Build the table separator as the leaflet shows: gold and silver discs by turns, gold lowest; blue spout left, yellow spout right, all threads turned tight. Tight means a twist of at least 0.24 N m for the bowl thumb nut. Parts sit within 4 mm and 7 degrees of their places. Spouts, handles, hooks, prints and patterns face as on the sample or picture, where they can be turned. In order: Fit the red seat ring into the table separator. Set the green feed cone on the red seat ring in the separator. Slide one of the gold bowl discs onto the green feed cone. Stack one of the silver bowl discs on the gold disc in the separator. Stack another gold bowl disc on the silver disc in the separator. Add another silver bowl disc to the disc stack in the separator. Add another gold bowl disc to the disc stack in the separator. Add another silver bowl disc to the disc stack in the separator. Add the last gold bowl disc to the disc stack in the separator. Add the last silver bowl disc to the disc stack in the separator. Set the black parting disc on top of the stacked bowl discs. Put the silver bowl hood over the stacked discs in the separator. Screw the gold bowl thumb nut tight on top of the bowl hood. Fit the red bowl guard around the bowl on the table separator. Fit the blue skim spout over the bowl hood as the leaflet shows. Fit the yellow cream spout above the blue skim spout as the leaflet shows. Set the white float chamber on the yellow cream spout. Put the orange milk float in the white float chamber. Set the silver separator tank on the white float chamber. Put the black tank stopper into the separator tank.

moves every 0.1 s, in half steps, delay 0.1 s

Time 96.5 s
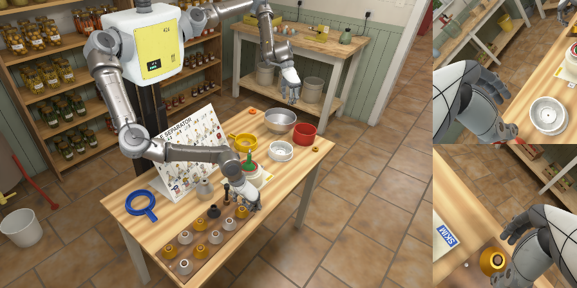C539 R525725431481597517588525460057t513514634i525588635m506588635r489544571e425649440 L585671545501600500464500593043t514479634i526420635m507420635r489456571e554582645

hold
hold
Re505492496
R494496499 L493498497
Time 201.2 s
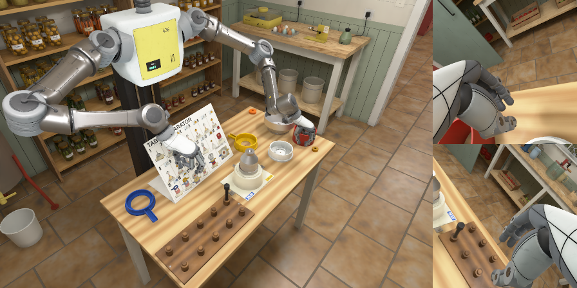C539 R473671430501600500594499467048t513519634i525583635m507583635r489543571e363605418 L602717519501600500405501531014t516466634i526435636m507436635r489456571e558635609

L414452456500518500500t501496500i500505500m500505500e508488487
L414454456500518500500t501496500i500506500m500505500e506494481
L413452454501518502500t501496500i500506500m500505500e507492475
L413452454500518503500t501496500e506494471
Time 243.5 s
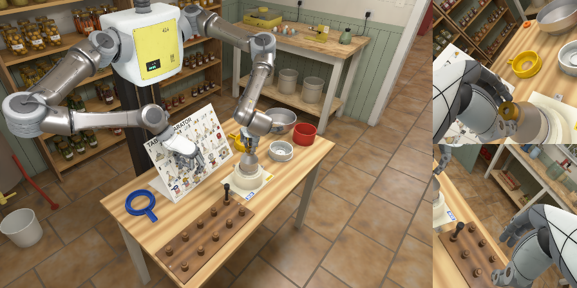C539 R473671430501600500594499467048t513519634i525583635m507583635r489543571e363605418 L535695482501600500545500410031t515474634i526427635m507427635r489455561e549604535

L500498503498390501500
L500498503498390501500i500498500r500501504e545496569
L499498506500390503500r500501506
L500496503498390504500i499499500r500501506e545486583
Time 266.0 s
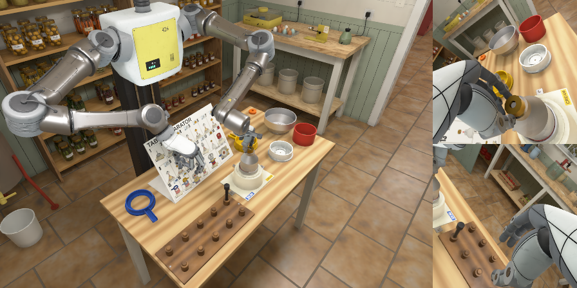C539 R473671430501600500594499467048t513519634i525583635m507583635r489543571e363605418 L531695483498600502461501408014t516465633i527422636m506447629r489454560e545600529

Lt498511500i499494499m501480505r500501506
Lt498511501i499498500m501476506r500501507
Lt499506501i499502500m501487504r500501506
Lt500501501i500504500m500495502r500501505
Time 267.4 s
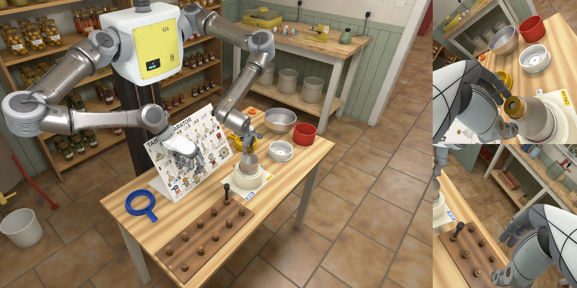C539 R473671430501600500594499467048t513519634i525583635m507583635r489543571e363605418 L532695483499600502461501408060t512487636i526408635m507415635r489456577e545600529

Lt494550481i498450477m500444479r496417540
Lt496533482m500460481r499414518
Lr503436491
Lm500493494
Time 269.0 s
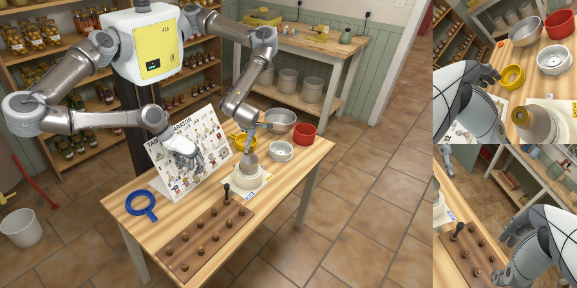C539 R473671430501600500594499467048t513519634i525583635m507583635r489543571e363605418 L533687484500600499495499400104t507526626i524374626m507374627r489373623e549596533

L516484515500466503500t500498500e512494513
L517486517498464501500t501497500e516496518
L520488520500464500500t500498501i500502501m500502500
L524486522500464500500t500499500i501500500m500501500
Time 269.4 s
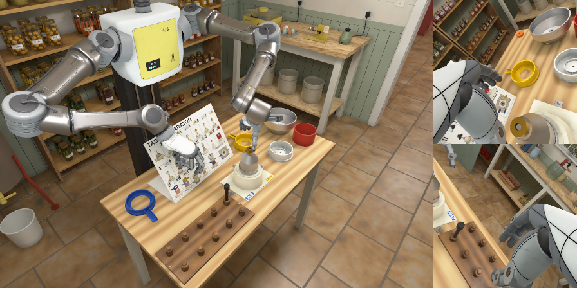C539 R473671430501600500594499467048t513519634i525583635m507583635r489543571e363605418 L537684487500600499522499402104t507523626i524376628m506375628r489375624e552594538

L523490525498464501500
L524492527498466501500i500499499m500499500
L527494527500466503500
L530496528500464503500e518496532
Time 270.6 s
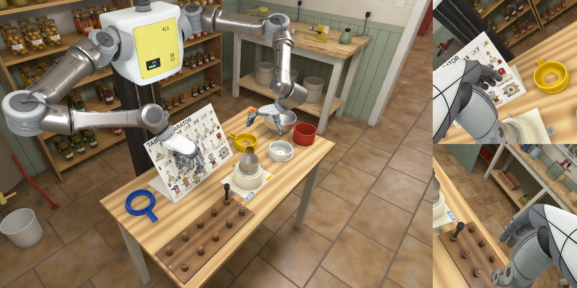C539 R473671430501600500594499467048t513519634i525583635m507583635r489543571e363605418 L555683502500600497586499449104t507522627i525376627m506375628r489375624e565592564

L526500526498466501500e511500536
L525500524498466501500
L525504524498464501500
L526500523498464501500
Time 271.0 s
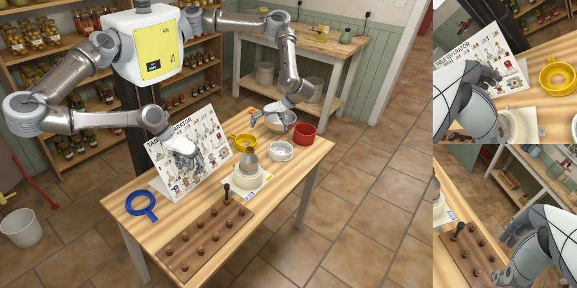C539 R473671430501600500594499467048t513519634i525583635m507583635r489543571e363605418 L560683507500600496597499474104t507522627i525376627m506375628r489375624e568592573

L523504525500466500500
L528504529500466500500e506498535
L536506533498464501500e505496538
L543508538498464501500
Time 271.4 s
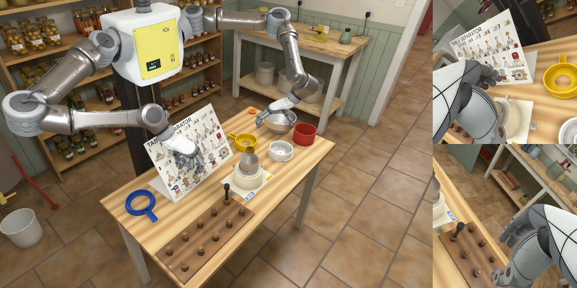C539 R473671430501600500595499467048t513519634i525583635m507583635r489543571e363605418 L567684513500600496600500501104t507522627i525376627m506375628r489375624e569591583

L546512543500464500500
L552514544500464500500
L553514546498466501500
L551516547498466501500e500508534
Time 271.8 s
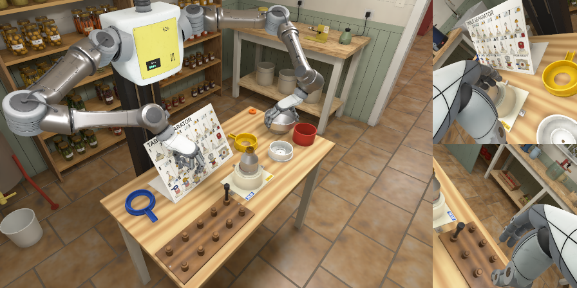C539 R473671430501600500594499467048t513519634i525583635m507583635r489543571e363605418 L578688522501600496596501528104t507522627i525376627m506375628r489375624e570593594

L551518547500464500500
L552518544500464500500
L551520547500464500500
L551520547500466500500
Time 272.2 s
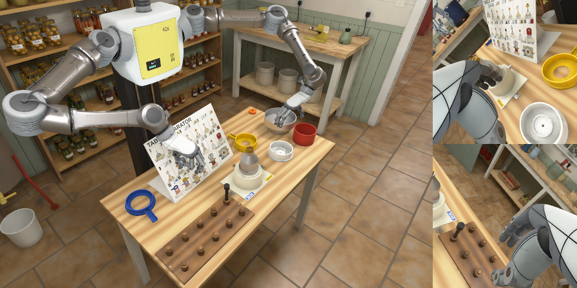C539 R473671430501600500594499467048t513519634i525583635m507583635r489543571e363605418 L590692532501600497585501553104t507522627i525376627m506375628r489375624e569595602

L553520546500466500500e497512520
L553524546500464500500e498516514
L556526546500464500500e496526515
L554530547500466500500e492536520
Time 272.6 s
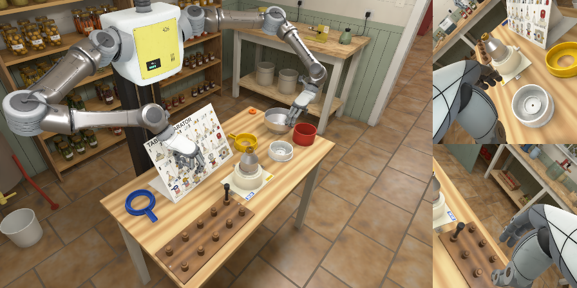C539 R473671430501600500594499467048t513519634i525583635m507583635r489543571e363605418 L602698542501600497567502574104t507522627i525376627m506375628r489375624e568598607

L551532547500464500500e493538517
L546532540500464500500e492540516
L540532535500464500500e492538513
L534534530499466498500e493536510
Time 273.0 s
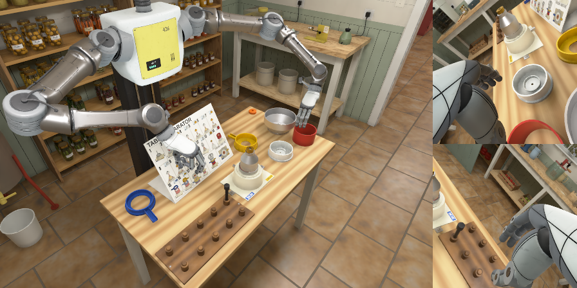C539 R474671430501600500594499467048t513519634i525583635m507583635r489543571e363605418 L613705551500600498545502589104t507522627i525376627m506375628r489375624e567606612

L529534526500466497500e492538513
L522536521502464499500
L517536517500464500500
L513534511499466498500
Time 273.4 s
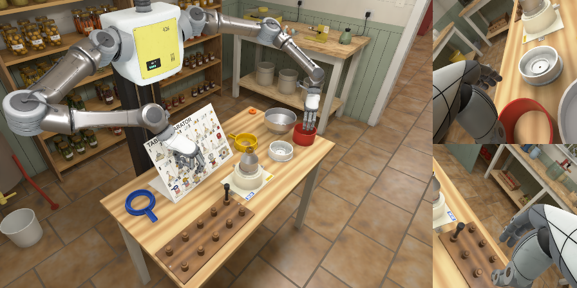C539 R474671430501600500594499467048t513519634i525583635m507583635r489543571e363605418 L619713556501600498519502598104t507522627i525376627m506375628r489375624e565612615

L507534507499468498500e493524507
L502526503499476498500e493522507
L498516501500484500500
L497508500
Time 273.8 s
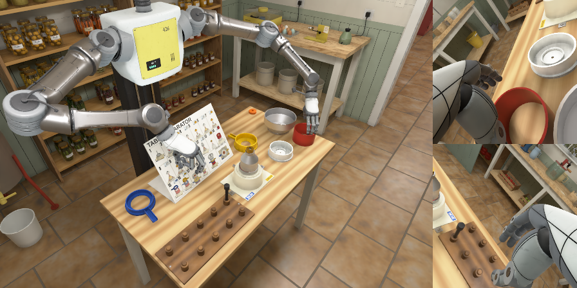C539 R474671430501600500594499467048t513519634i525583635m507583635r489543571e363605418 L620720557501600498500502600104t507522627i525376627m506375628r489375624e564616617

hold
hold
hold
L497496502499498498500
L497498502
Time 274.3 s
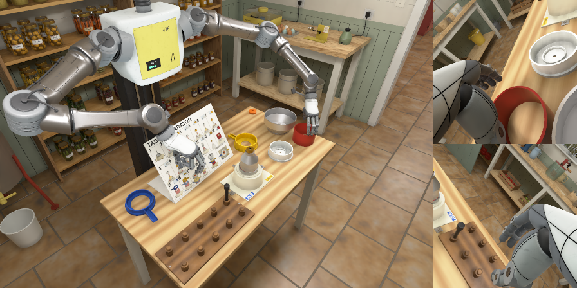C539 R474671430501600500594499467048t513519634i525583635m507583635r489543571e363605418 L620720557501600498500502600104t507522627i525376627m506375628r489375624e564616617

L494508502502500499500
L491516501503500500500
L491526504504498502500
L491530504
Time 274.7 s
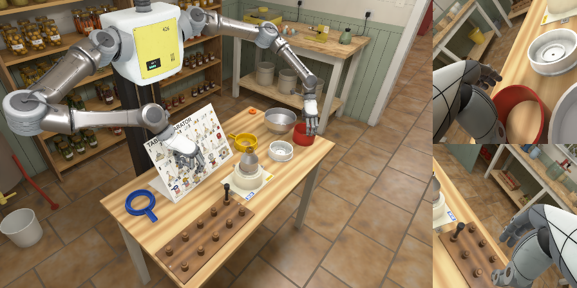C539 R473671430501600500594499467048t513519634i525583635m507583635r489543571e363605418 L620723558501600499499501600104t507522627i525376627m506375628r489375624e563618616

L491524501
L495516504t500498501i500501501m500502502r500502502
L496508501t501495502i500504503m500505503r500505503
Lm500505503r500506504
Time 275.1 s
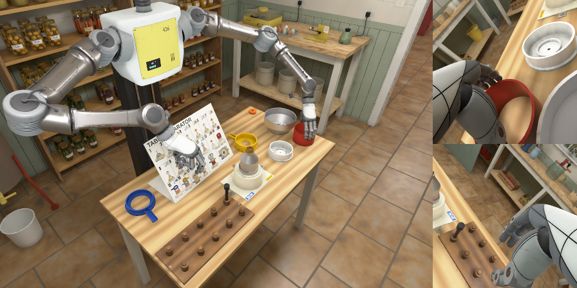C539 R474671430501600500594499467048t513519634i525583635m507583635r489543571e363605418 L618729558500600500498500600104t507521627i525376628m506376629r489376625e562622615

Lt500496502i500505503m500506503r500506503
Lt500497502i500505503m500505503r500505503
Li500505503m500505503r500506503
L498498501t500499500i500505503m500499500
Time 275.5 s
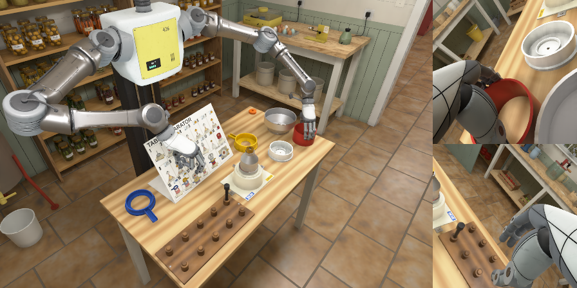C539 R473671430501600500594499467048t513519634i525583635m507583635r489543571e363605418 L618729558501600500498500600104t508517629i525382632m506382633r489383629e562622615

Lt500495501i500502500m500501499
Lt500488503i500505501m500502500
Lt500482504i500508502m500506501
Lt499485503i500509502r500504501
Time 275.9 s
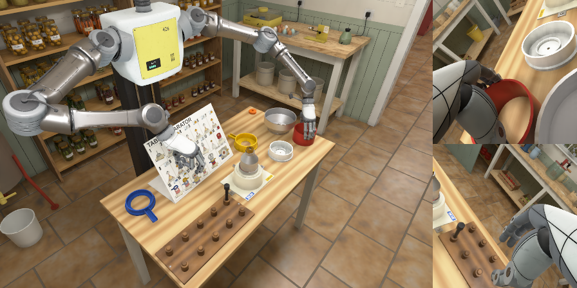C539 R474671430501600500594499467048t513519634i525583635m507583635r489543571e363605418 L619729558501600500498500600104t508514630i525383632m506382633r489385631e562622615

L497496500t499487502m500508501r500506501
L497486500t499488502i499509503
L498468501t499488502
L498440501t499488502
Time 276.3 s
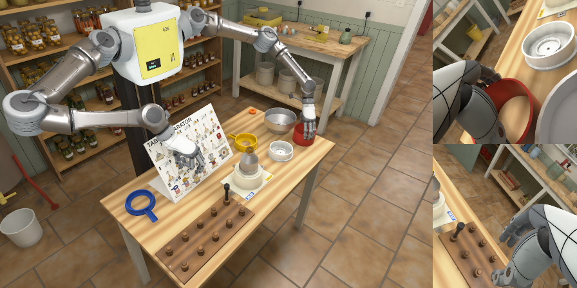C539 R474671430501600500594499467048t513519634i525583635m507583635r489543571e363605418 L619727558501600500498500600104t509513631i525383632m506381632r489385630e563619616

L496418498t498488502r500505501e512434521
L489404495t498488502e512420521
L485398489t498488502
L476400480t498488502
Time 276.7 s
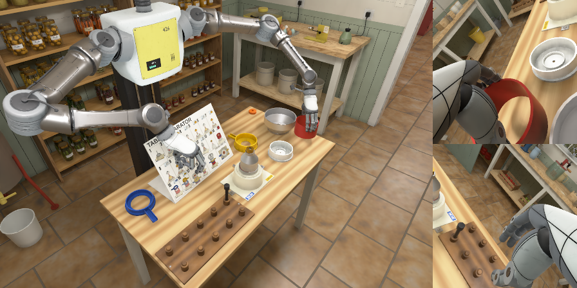C539 R474671430501600500594499467048t513519634i525583635m507583635r489543571e363605418 L618709557501600500498500600104t508513631i525383632m506382632r489385630e564602623

L465406471t498488502
L452416461t498488502
L442428451t498488501e500438497
L433444442t498489501e501442487
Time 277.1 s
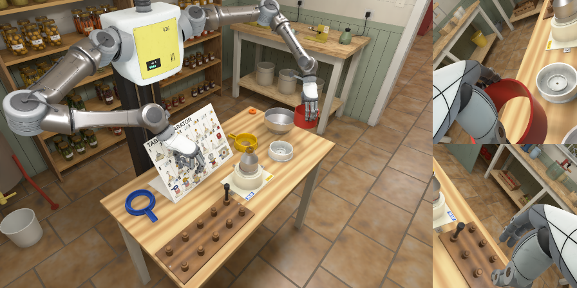C539 R474671430501600500594499467048t513519634i525583635m507583635r489543571e363605418 L610691550501600500498500600104t508513631i525383632m506382632r489385630e564586627

L428456438t497489501e504452478
L424468436t497490501r501506502e507456465
L422478436501500502500t497490502m501509502e509460454
L423482437t497490501e507480465
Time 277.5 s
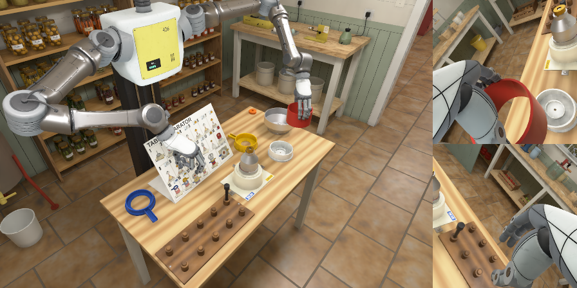C539 R474671430501600500594499467048t513519634i525583635m507583635r489543571e363605418 L595682536501600500498500600104t509513631i525383632m506381632r489385630e565575620

L422484436498500501500t497489501i498508502r500507502e507518485
L419486435t497488502m500508501e507538493
L420486437t497489501e509546489
L422486436t497489501r501508502e510546480
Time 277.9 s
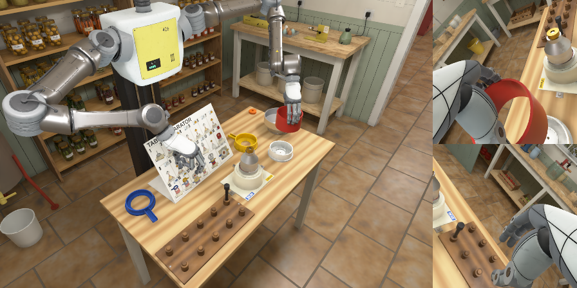C539 R473671430501600500594499467048t513519634i525583635m507583635r489543571e363605418 L578679522500600501498499600104t508513631i524384632m506382633r489385631e566581618

L423484435t497489501e511540467
L422486433t496490501e512534455
L422484433t496490501e510534446
L420486434t496490501
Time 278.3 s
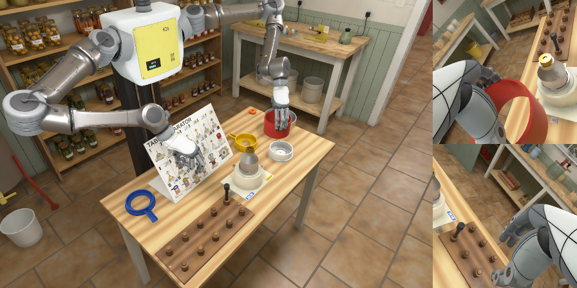C539 R473671430501600500594499467048t513519634i525583635m507583635r489543571e363605418 L562676507500600501498499600104t509513631i524384632m506382633r489385631e568588610

L423486435t496490501
L422486436t496490501
L422490436t496490501
L427496439t495490501i499507502e499530420
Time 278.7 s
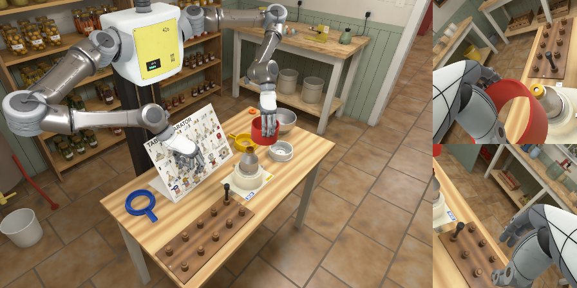C539 R473671430501600500594499467048t513519634i525583635m507583635r489543571e363605418 L545674492500600501498499600104t509513631i524384632m506382633r489385631e570596596

L437502447t495490501e496522426
L458510466t495490501e494524447
L476514483t495490501
L490508497t495490501
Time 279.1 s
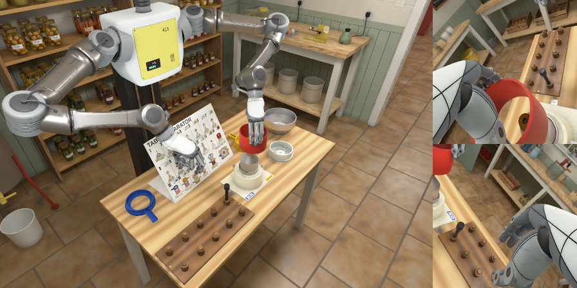C539 R473672429501600500594499467048t513519634i525583635m507583635r489543571e363605418 L533676482500600501498499600104t508513631i524384632m506382633r489385631e569601585

Lt495490501
Lt495490501
Lt495490501
L497500502t494490501
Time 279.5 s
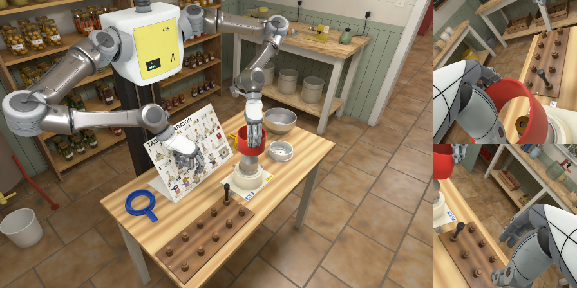C539 R473671430501600500594499467048t513519634i525583635m507583635r489543571e363605418 L533676481500600500498500600104t508513631i524384632m506382633r489385631e569601584

L496506505t494490501
L495516511t494490501
L497534510t494490501
L499550506t494490500
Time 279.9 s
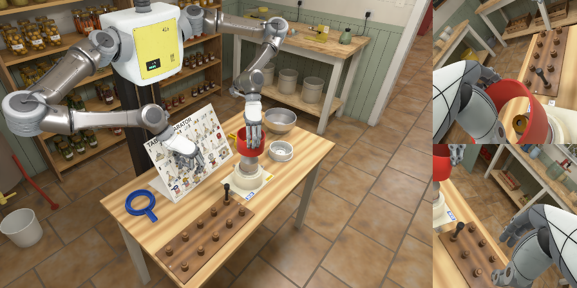C539 R473671430501600500594499467048t513519634i525583635m507583635r489543571e363605418 L532681482500600500498500600104t508513631i524384632m506382633r489386631e568605585

L500558503t494490500
L500558503t494490500r501508502
L500558503t494491501
L500560503t494491501
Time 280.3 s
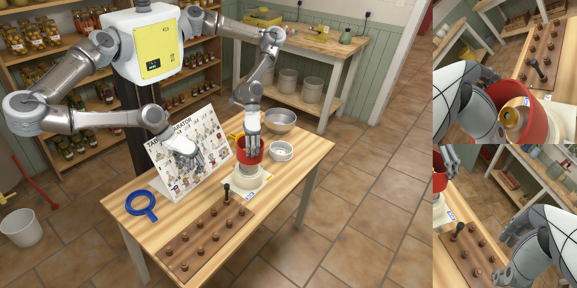C539 R473671430501600500594499467048t513519634i525583635m507583635r489543571e363605418 L532694482500600500498500600104t509513630i524384632m506382633r489386631e566615585

L498560504t493490501m501508501
L497556502t494490501i500506502e487538492
L500546503t494490501
L500536503t494490501
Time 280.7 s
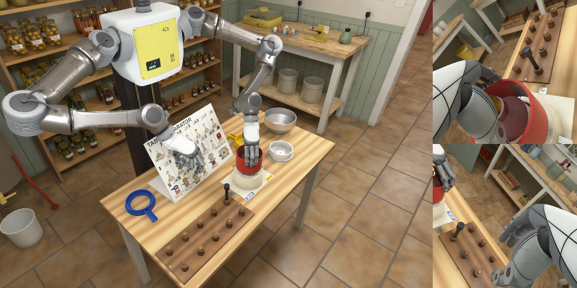C539 R473671430501600500594499467048t513519634i525583635m507583635r489543571e363605418 L532707483500600500498500600104t508513630i525384632m507382633r489386631e564624584

L500524503t494490501i499506502
L498514501t495492501i499505502m500506501r501506501
L498506501t498497500i500502500m500502500r500502500
L500504503t500501500i500500499m500499500r500499500
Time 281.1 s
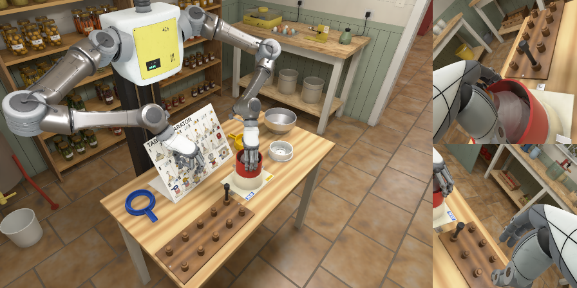C539 R473671430501600500594499467048t513519634i525583635m507583635r489543571e363605418 L532711482500600500498500600104t508514630i525384632m507382633r489385631e562627584

Lt500501499i500500499
Lt500501499i500499499m500499499r500499500
Lt500501499i500498500r500499499
Lt500503498i500496498m500497497r500497498
Lt499505498i500495497m500495496r500494496
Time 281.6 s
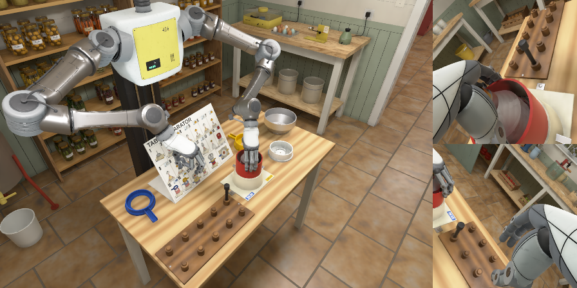C539 R473671430501600500594499467048t513519634i525583635m507583635r489543571e363605418 L532711483500600500498500600104t508516629i525382631m507380632r489383630e562628585

Lt499505498i500496498r500492494
Li500496499
Rt499495501i501507500m500503500r500500501
Rt496479500i501526496m500517498r499501512 Li499499499r499499499
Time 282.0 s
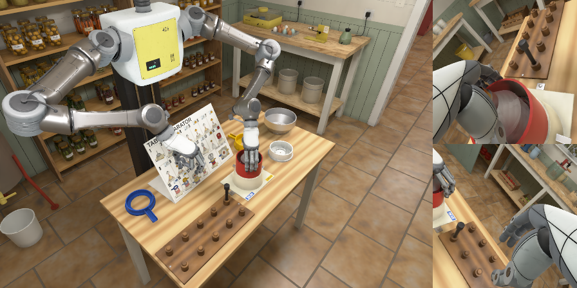C539 R473671430501600500594499467048t513519634i525583635m507583635r489543571e363605418 L532711483500600500498500600104t508521627i526376628m507375628r489376624e562628585

Rt494460493i500540489m500538491r497521539 Lt500501500
Rt494451482i499545481m500545484r497567547
Rt496465484i499535481m500537483r499592525
Rt498481488i499520487m500520488r501571502
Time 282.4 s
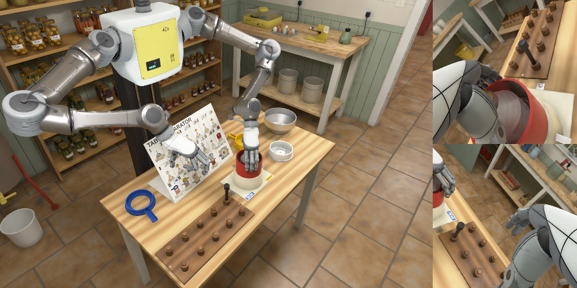C539 R473671430501600500594499467104t507477626i525629621m507625624r486583620e363605418 L532711483500600500498500600104t507522627i525376627m507375628r488375624e562628585

Rm500513491r503533490
Ri500502498m500507495r502515491
Rt500498497r501509494
hold
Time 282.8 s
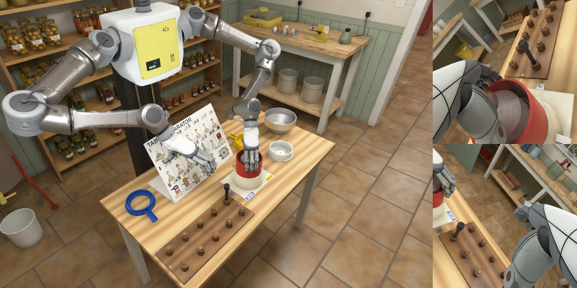C539 R473671430501600500594499467104t506462617i525642612m507642613r489640610e363605418 L532711483500600500498500600104t507522627i525376627m507375628r488375624e562628585

hold
R490506500500498500500i500499501m500498501r500500501 L500486503
R479514498500496500500t500503502i500495505m500495505r500496505 L501468504500498500500
R459530495500490500500t501507505i500492508m500492508r500492508 L508444514500494500500
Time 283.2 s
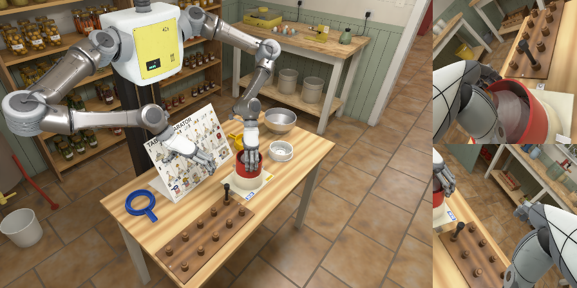C539 R472673429501600500595499468104t506461615i525642613m507642613r489643609e361604419 L532709483500600500498500600104t507522627i525376627m507375628r488375624e563626585

R443546492500486500500t501508508i500490509m500490509r500490509 L519426526500490500500
R431556493500484500500t501511509i500489509m500489509r500489509 L536424543500488500500
R424562498500482500500t501511507i500494504m500494504 L549432558500486500500e519436560
R425564505500480500500t500504503i500495504m500495504r500495504 L558444569501488502500e515432568
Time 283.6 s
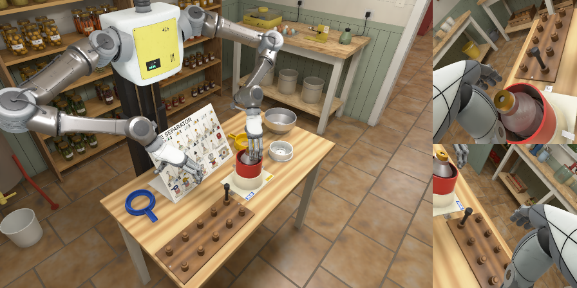C539 R459683427501600500598499479104t507471624i525630624m507630624r489631620e350603423 L538694489500600500490500600104t507522627i525376627m507375628r488375624e567614596

R427564511501480502500t500501501i500496503m500496503r500496503 L561454574501490502500e508436576
R427566518501480502500 L565462576500490500500e501442576
R428566523500480500500t500501500 L567468580500490500500
R429566529500480500500t500503500 L567472580501490502500
